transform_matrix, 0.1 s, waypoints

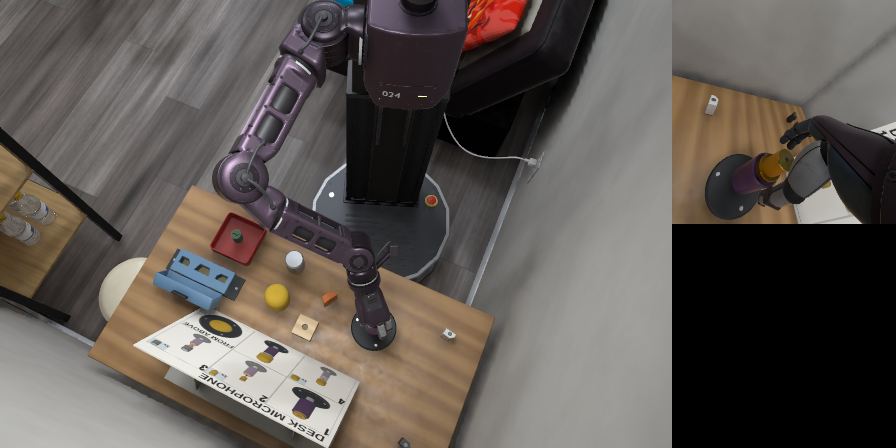R 509 -28 932, 0 0 -100, 91 42 0, 62, tips 13 2 105, 20 76 106, 5 76 105, -9 34 54, -18 33 49. Base. Camera 751 -81 2092, -36 -4 -93, -7 100 -2
matrix: -0.420 0.908 0.003 0.509 0.908 0.420 -0.003 -0.028 -0.004 0.001 -1.000 0.932; gripper: 0.062; thumb: 0.013 0.002 0.105; index: 0.020 0.076 0.106; middle: 0.005 0.076 0.105; ring: -0.009 0.034 0.054; little: -0.018 0.033 0.049
base: 0.000 0.000 0.000

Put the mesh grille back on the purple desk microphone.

matrix: -0.415 0.910 0.005 0.509 0.910 0.415 -0.002 -0.028 -0.004 0.004 -1.000 0.942; gripper: 0.063; middle: 0.005 0.077 0.105; ring: -0.009 0.034 0.055
